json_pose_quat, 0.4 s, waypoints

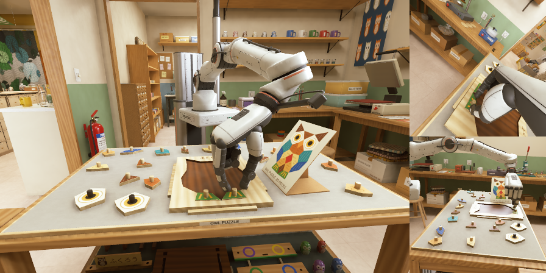R 776 -305 881, 1 -1 -100, -27 -96 1, 10, tips 21 43 177, 22 88 178, 10 62 95, -14 58 84, -31 57 76. Base. Camera 1107 -564 1119, -85 45 -27, 48 88 -1
{"arm": {"position": [0.776, -0.305, 0.881], "rotation": [0.004, 0.991, -0.134, 0.004], "gripper": 0.010, "thumb": [0.021, 0.043, 0.177], "index": [0.022, 0.088, 0.178], "middle": [0.010, 0.062, 0.095], "ring": [-0.014, 0.058, 0.084], "little": [-0.031, 0.057, 0.076]}, "base": [0.000, 0.000, 0.000]}

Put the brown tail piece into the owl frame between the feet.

{"arm": {"position": [0.717, -0.300, 0.903], "rotation": [0.006, 0.965, -0.262, 0.001], "gripper": 0.024, "thumb": [0.021, 0.034, 0.177], "index": [0.022, 0.099, 0.178], "middle": [0.009, 0.060, 0.101], "ring": [-0.014, 0.058, 0.092], "little": [-0.031, 0.056, 0.079]}}
